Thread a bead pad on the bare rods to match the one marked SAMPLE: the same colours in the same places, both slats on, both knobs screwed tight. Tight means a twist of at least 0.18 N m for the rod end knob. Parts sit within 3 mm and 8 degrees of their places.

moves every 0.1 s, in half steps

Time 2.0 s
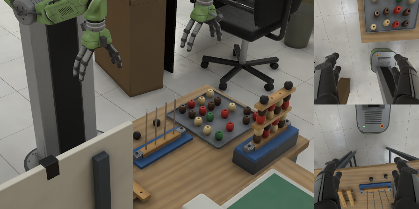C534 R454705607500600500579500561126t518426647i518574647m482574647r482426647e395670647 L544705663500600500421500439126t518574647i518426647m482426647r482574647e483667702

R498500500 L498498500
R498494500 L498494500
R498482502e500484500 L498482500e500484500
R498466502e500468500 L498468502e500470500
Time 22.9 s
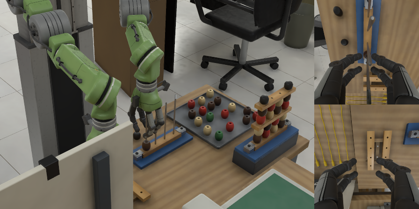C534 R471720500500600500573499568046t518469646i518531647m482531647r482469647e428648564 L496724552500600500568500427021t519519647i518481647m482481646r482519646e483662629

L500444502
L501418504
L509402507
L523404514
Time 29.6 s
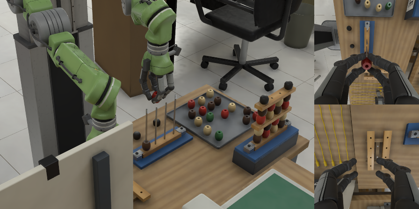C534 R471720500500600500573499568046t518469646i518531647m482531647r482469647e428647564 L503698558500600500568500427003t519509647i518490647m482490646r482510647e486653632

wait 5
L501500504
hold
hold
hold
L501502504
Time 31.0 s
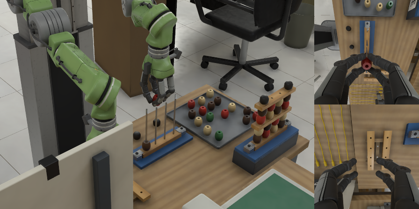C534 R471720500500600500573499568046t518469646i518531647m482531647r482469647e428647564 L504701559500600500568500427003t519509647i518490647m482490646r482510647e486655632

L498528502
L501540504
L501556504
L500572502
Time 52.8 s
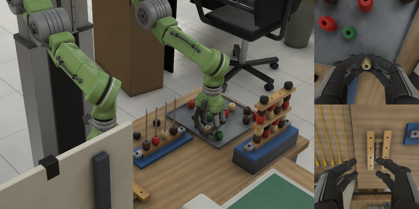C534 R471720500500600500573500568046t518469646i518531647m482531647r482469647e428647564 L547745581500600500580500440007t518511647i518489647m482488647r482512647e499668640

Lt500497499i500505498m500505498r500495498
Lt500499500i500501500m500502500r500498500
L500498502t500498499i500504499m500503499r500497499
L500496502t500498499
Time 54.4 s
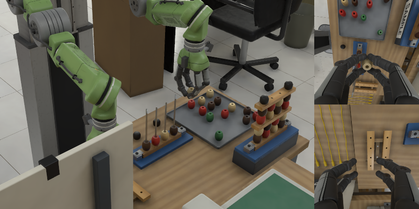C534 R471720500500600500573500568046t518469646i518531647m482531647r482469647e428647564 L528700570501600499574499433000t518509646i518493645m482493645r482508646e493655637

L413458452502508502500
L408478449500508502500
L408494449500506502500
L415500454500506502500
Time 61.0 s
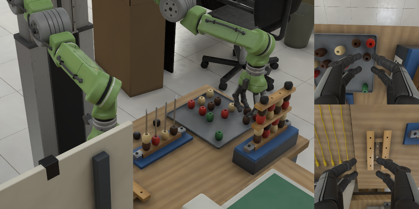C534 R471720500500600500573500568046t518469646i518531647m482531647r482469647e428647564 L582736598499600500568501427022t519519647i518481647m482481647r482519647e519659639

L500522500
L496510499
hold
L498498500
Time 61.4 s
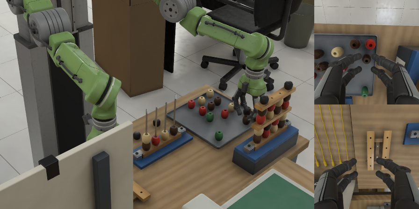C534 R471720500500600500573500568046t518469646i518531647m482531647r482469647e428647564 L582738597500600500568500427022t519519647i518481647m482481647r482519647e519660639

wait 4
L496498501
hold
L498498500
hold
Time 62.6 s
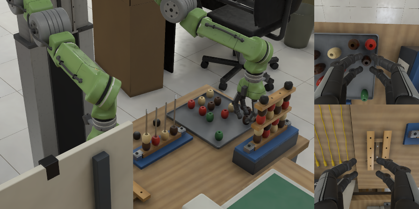C534 R471720500500600500573500568046t518469646i518531647m482531647r482469647e428647564 L582743597499600500568500427014t519514647i518485647m482484647r482514647e520660639

L498522500t500495500i500505500m500505500r500494500
L498512502t500496500i500505500m500505500
Lt500497499i500505499m500505499r500495498
Lt500496499i500505498m500505498r500494498
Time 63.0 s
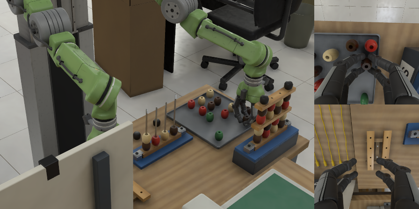C534 R471720500500600500573500568046t518469646i518531647m482531647r482469647e428647564 L582745597500600500568500427005t519510646i518489647m482489646r482509646e520660638

hold
Lt500497499r500497499
L498496500r500498499
L498486500
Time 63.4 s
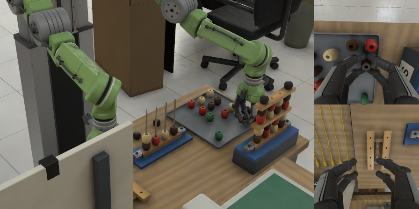C534 R471720500500600500573500568046t518469646i518531647m482531647r482469647e428647564 L582745597500600500568500427000t519508646i518491645m482491645r482506646e520660638

L496470501i500501500m500501500r500499500
L487446496
L472428489i500502500m500502500
Re502498498 L445428477e462510503
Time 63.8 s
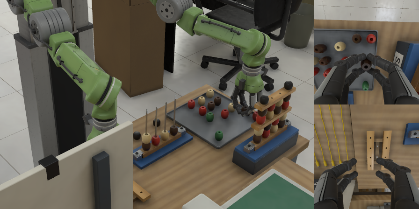C534 R471720500500600500573500568046t518469646i518531647m482531647r482469647e428647564 L578733595500600499568499427000t519508646i518491646m482491646r482507646e516660640

L422436463t499500500i500501500m500501500e453510500
L411444457r500500499e453508496
L409446455t500501500i500499500m500499500
L407450455r500501500
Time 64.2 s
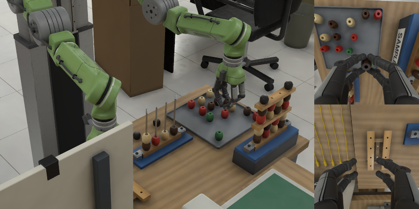C534 R471720500500600500573500568046t518469646i518531647m482531647r482469647e428646564 L560721586501600500568499427001t518509646i518491646m482491646r482507645e505663641

L409448457
L409448457t500499500i500501499m500502499r500499500
L407448457i500502499r500498499
L407448455t500498499
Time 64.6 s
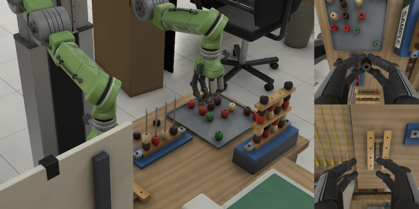C534 R471720500500600500573500568046t518469646i518531647m482531647r482469647e428646564 L540710577501600500568499427001t519508646i518491646m482491646r482507646e497661640

L407450455i500502499m500502499
L407452455
L407456455
L407466455i500502500
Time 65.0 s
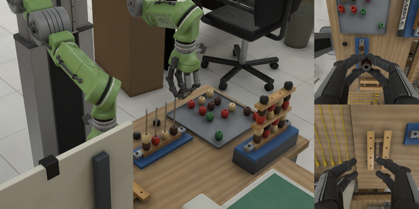C534 R471720500500600500573500568046t518469646i518531647m482531647r482469647e428646564 L521700567501600500568499427000t519508645i518492645m482492645r482507645e491656637

L412478459
L423488465
L438494472
L458496481
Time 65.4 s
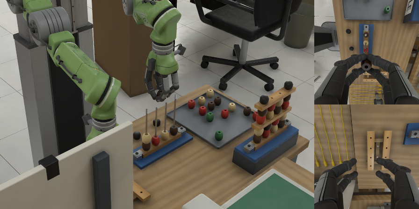C534 R471720500500600500573500568046t518469646i518531647m482531647r482469647e428646564 L506698559500600500568500427000t519508645i518492646m482492645r482507645e487653633

L474498490
L487500498
hold
hold
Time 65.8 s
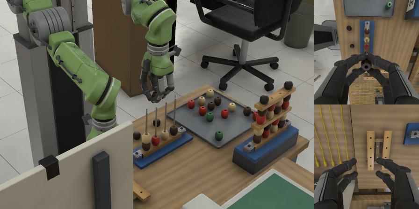C534 R471720500500600500573499568046t518469646i518531647m482531647r482469647e428646564 L503698558500600500568500427000t519508645i518492646m482492645r482507645e486653632

hold
hold
hold
L501498504
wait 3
L501502504
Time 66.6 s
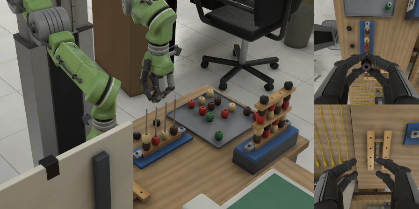C534 R471720500500600500573499568046t518469646i518531647m482531647r482469647e428646564 L504698559500600500568500427000t519508645i518492646m482492645r482507645e486653632

L501508504
L501518504
L500526502
L500530502
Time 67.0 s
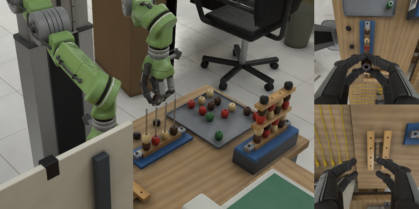C534 R471720500500600500573499568046t518469646i518531647m482531647r482469647e428646564 L504702559500600500568500427000t519508645i518492646m482492645r482507645e486654632

L500528502
L501538504
L499552504
L498570502
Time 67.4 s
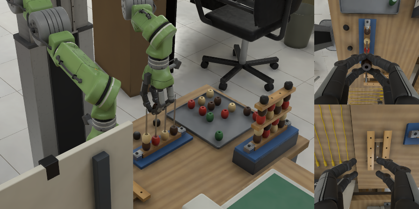C534 R471720500500600500573499568046t518469646i518531647m482531647r482469647e428646564 L504711559500600500568500427000t519508645i518492646m482492645r482507645e485658633

L500580502
L501566504
L501544504
L499524504
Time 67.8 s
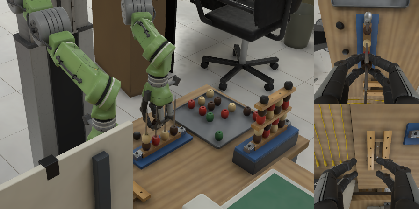C534 R471720500500600500573499568046t518469646i518531647m482531647r482469647e428646564 L504725559500600501568501427000t519508645i518492646m482492645r482507645e485662634

hold
hold
hold
L500498502t499500500i500500499m500501500r500499500
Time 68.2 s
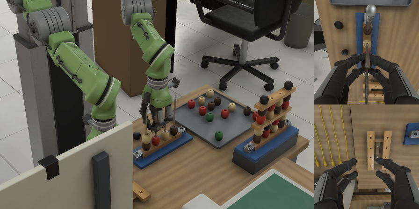C534 R471720500500600500573499568046t518469646i518531647m482531647r482469647e428646564 L504726559500600500568500427000t519508645i518492646m482492645r482507645e485663634

Lt500505501i500496500m500496501r500505501
Lt500510501i500491501m500491501r500510501
Lt500510501i500490501m500490501r500511501
Li500492501r500508501
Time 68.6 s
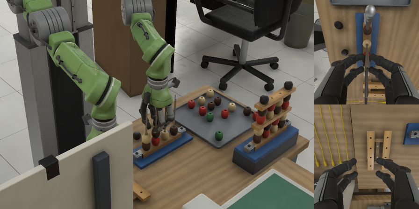C534 R471720500500600500573499568046t518469646i518531647m482531647r482469647e428646564 L504726559500600500568500427015t519516646i518485646m482485646r482515646e485663634

hold
Lr500502500
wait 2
L500496502
L500488502
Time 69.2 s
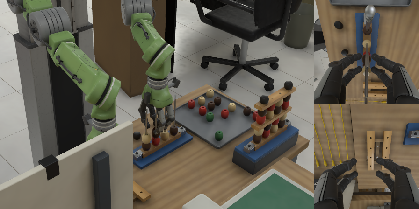C534 R471720500500600500573499568046t518469646i518531647m482531647r482469647e428646564 L504725559500600500568500427022t518519647i518481647m482481647r482519647e485663634

L499478504
L499456504
L498428502
L503406506
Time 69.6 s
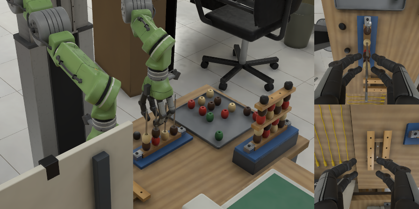C534 R471720500500600500573499568046t518469646i518531647m482531647r482469647e428646564 L504716559500600500568500427022t518519647i518481647m482481647r482519647e485660634

L507398517
L521416541
L537454575502502500500
L549490597502504500500e501514565
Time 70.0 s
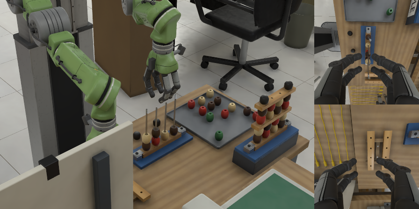C534 R471720500500600501573499568046t518469646i518531647m482531647r482469647e428646564 L508700567500600499568499426022t518519647i518481647m482481647r482519647e486655640

Re502500498 L552512603e497526567
L552530599502504502500
L549546595502506502500
L546558589502504500500
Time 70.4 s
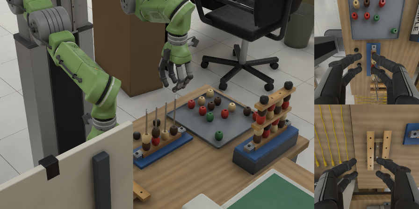C534 R471719500500600500573499568046t518469646i518531647m482531647r482469647e428646564 L519705588499600499565500424022t518519647i518481647m482481647r482519647e484662654

L543564586502504498500
L541566584502504498500
L541566584502504500500
L538566581500504500500
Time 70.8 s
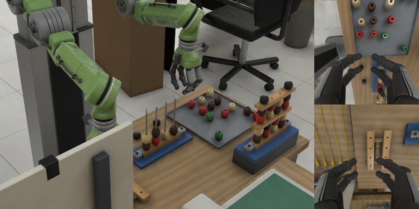C534 R471720500500600500573499568046t518469646i518531647m482531647r482469647e428646564 L529719605499600500563500422022t518519647i518481647m482481647r482519647e480668664

L538566577500504498500
L531564564
L521560541
L510550523
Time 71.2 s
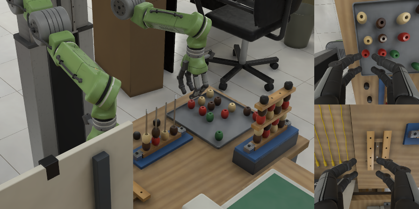C534 R471720500500600500573500568046t518469646i518531647m482531647r482469647e428646564 L535733618499600500562500421022t518519647i518481647m482481647r482519647e476672668

L504534510
L498518502
L498506500
hold
